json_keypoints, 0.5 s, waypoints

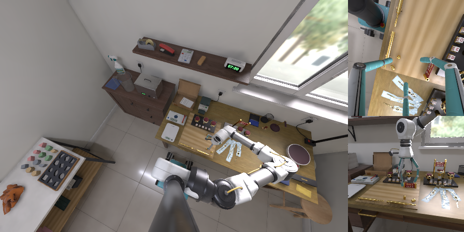R 383 -219 117, 0 0 -100, 98 -21 0, 93, tips 0 -51 199, 46 27 199, -47 27 200. Base. Camera 33 14 1260, 39 17 -91, 38 -92 -1
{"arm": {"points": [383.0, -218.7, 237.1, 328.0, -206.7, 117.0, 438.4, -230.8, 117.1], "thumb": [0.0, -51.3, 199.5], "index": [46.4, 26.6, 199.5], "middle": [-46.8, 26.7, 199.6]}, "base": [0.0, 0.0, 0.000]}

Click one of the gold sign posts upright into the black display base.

{"arm": {"points": [301.7, -261.8, 189.5, 266.9, -261.8, 69.7, 335.0, -261.9, 69.3], "thumb": [0.0, -26.9, 167.5], "index": [25.6, 14.6, 168.9], "middle": [-26.3, 14.8, 170.1]}, "base": [0.0, 0.6, 0.000]}
